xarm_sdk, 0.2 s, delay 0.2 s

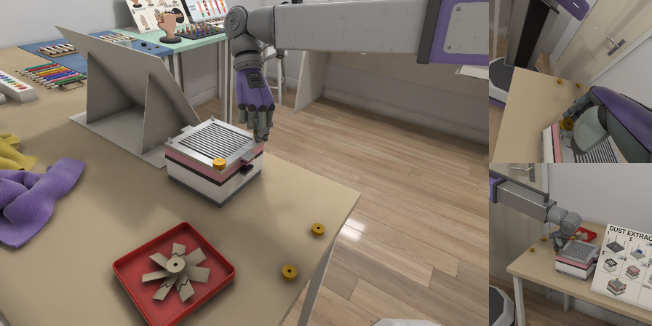R 656 -14 879, 0 0 -100, -73 68 0, 20, tips 15 28 122, 24 63 123, 6 64 123, -9 32 78, -18 32 70. Base. Camera 391 517 1216, 40 -71 -58, -85 -52 5
arm.set_servo_cartesian([656.4, -14.2, 878.9, 180.0, -0.1, -132.8])
arm.set_gripper_position(182)
arm.move_thumb(15.1, 28.4, 121.7)
arm.move_index(24.1, 62.6, 122.8)
arm.move_middle(6.3, 64.0, 122.7)
arm.move_ring(-8.7, 31.6, 78.5)
arm.move_little(-18.0, 31.9, 70.1)
base.move(0.0, 0.0, 0.0)

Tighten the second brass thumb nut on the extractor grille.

arm.set_servo_cartesian([656.5, -13.9, 878.6, 180.0, -0.2, -150.6])
arm.set_gripper_position(18)
arm.move_thumb(17.1, 48.5, 114.1)
arm.move_index(22.1, 53.0, 119.7)
arm.move_middle(5.4, 54.4, 118.5)
arm.move_ring(-8.6, 29.8, 71.8)
arm.move_little(-15.5, 30.9, 63.3)
